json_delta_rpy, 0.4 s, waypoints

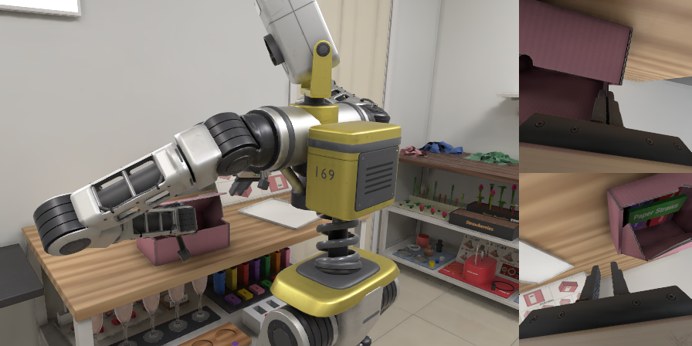R 414 -92 156, 63 7 -77, 6 99 14, 20. L 433 182 101, 92 -10 -38, 12 99 0, 2. Base. Camera -508 647 505, 72 -65 -24, -67 -74 1

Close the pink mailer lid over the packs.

{"right": {"position": {"x": 35.9, "y": 20.1, "z": 9.8}, "rotation": {"roll": 7.8, "pitch": 15.7, "yaw": 4.3}, "grip": 0.78}, "left": {"position": {"x": 0.1, "y": 0.2, "z": -0.9}, "rotation": {"roll": -0.1, "pitch": 0.4, "yaw": 0.0}, "grip": 0.00}}
